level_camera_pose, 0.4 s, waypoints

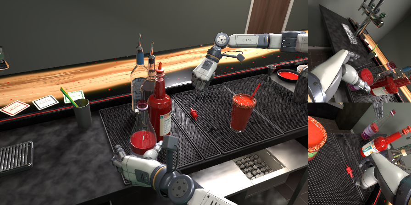R 208 546 893, -8 99 11, -61 4 -79, 26, tips 15 19 124, 15 75 125, 6 44 74, -10 40 66, -21 39 59. L -39 465 472, 1 29 96, 99 -16 4, 96, tips 15 12 123, 21 -106 124, 4 -106 125, -13 -107 122, -28 -104 102. Camera 682, 0 56 83, 100 0 0
R552637473492599511439504421026t500500500i500500500m500500500r500500500l500500500 L490616368501529596599484504096t500500500i500500500m500500500r500500500l500500500

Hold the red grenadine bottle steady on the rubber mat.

R551647473496599488411492456025l501500500 L490627370501525597600494500096
